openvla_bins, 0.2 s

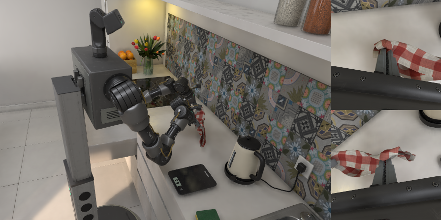R 189 82 1436, 57 54 62, 11 69 -71, 3. L 215 -9 1602, 56 72 42, -3 52 -85, 3. Base. Camera 1323, 6 -87 -50

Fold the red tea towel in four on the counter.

123 119 116 140 139 128 0 141 122 114 128 144 127 1 128 128 128
